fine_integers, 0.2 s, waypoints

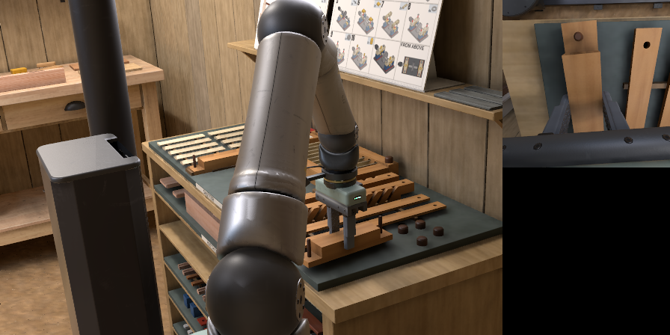R 409 412 61, 0 0 -100, -7 100 0, 39. Base. Camera -215 -617 640, 37 87 -33, 91 -42 -8
40949,41153,6074,-1026,31397,28,3923,0,0,0

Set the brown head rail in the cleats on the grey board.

41754,41174,9374,-478,31410,28,2922,0,0,0
